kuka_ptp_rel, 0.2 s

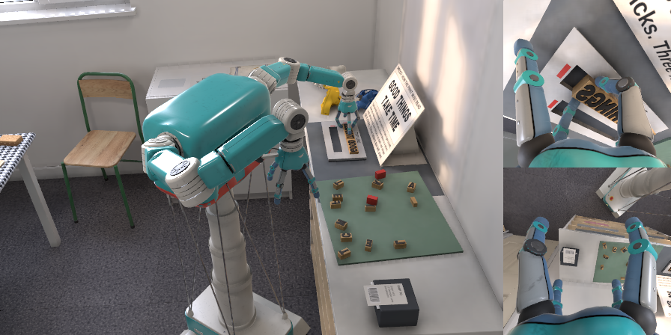R joints 99 53 -60 90 -72 110 154, 446 -182 439, -1 0 -100, 0 100 0, 126, tips 0 -73 123, 72 0 123, 0 72 123, -72 0 123. L joints -33 70 18 65 -93 71 -8, 126 762 31, 4 -6 -100, 82 57 0, 36, tips 0 25 123, 88 0 115, 0 -25 124, -90 0 113. Torso joints 546. Base. Camera 1056 -1094 1288, -51 63 -58, 81 59 -8

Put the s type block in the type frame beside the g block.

L: PTP_REL {A1 -0.66, A2 0.47, A3 0.61, A4 0.49, A5 0.41, A6 0.33, A7 0.26}
L: GRIP(41.7)
L: SET_thumb({thumb_x 0.0, thumb_y 3.1, thumb_z 0.1})
L: SET_middle({middle_x 0.0, middle_y -2.9, middle_z -0.3})
